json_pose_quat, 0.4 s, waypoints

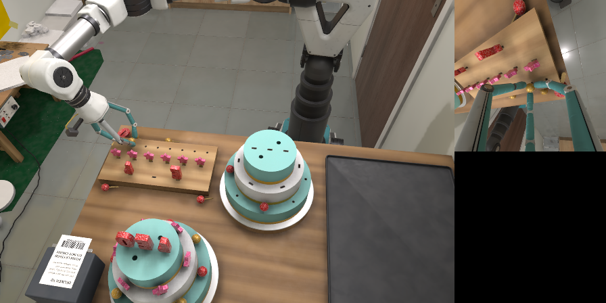R 509 -509 872, -19 30 -94, -74 -67 -6, 19, tips 0 -16 199, 14 8 199, -14 8 199. Base. Camera 1039 -29 1638, -58 -20 -79, -27 96 -4
{"arm": {"position": [0.509, -0.509, 0.872], "rotation": [0.101, -0.901, 0.395, 0.149], "gripper": 0.019, "thumb": [0.000, -0.016, 0.199], "index": [0.014, 0.008, 0.199], "middle": [-0.014, 0.008, 0.199]}, "base": [0.000, 0.000, 0.000]}

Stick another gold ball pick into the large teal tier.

{"arm": {"position": [0.509, -0.509, 0.881], "rotation": [0.098, -0.899, 0.400, 0.148], "gripper": 0.000, "thumb": [0.000, -0.007, 0.196], "index": [0.002, 0.001, 0.195], "middle": [-0.001, 0.001, 0.194]}}
